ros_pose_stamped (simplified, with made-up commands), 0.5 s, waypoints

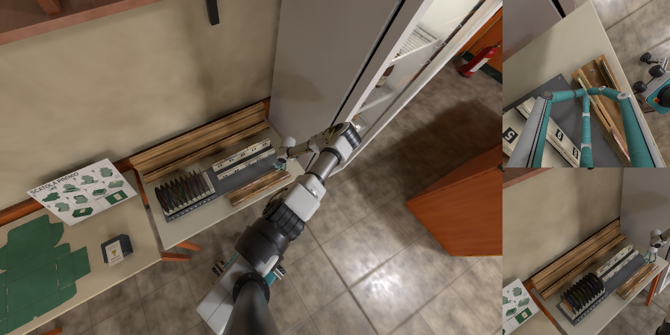R 248 -618 52, 0 0 -100, -17 99 0, 0, tips 0 -5 199, 6 4 200, -5 2 199. Base. Head -49 64. Camera 13 -60 1269, 29 -32 -90, -75 -66 0
pose: {position: {x: 0.2482, y: -0.6179, z: 0.0522}, orientation: {x: 0.086, y: -0.996, z: 0.001, w: 0.001}}
gripper: {position: 0.0000}
thumb: {thumb_x: 0.0000, thumb_y: -0.0049, thumb_z: 0.1989}
index: {index_x: 0.0059, index_y: 0.0037, index_z: 0.1996}
middle: {middle_x: -0.0047, middle_y: 0.0024, middle_z: 0.1987}
base: {forward: 0.0000, left: 0.0000, turn_left: 0.000}
head: {pan: -0.850, tilt: 1.121}

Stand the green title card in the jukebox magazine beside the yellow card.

pose: {position: {x: 0.2942, y: -0.6345, z: 0.1351}, orientation: {x: 0.085, y: -0.996, z: 0.001, w: 0.000}}
gripper: {position: 0.0042}
thumb: {thumb_x: 0.0000, thumb_y: 0.0057, thumb_z: 0.1950}
index: {index_x: -0.0093, index_y: -0.0058, index_z: 0.1930}
middle: {middle_x: 0.0078, middle_y: -0.0045, middle_z: 0.1930}
base: {forward: 0.0001, left: 0.0000, turn_left: 0.000}
head: {pan: -0.848, tilt: 1.121}
